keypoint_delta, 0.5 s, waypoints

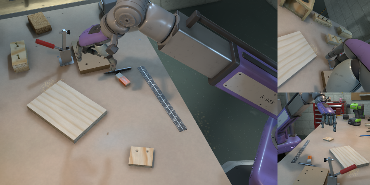R -122 589 657, 3 99 10, -94 0 34, 56, tips 15 -3 122, 16 99 120, 6 37 87, -9 31 79, -18 32 71. Camera 761, 0 74 68, 100 0 0

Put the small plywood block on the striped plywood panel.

R559513373502496536505497514t500500500i500499501m500500501r500500499l501500500
